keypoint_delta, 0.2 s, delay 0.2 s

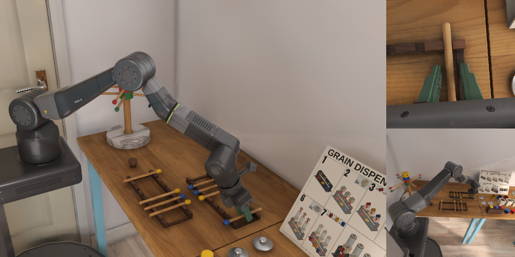R 185 780 977, 41 91 10, 51 -14 -85, 26. Camera 800, 1 44 90, 100 -2 0

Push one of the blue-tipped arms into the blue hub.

R500500500513497479487504522
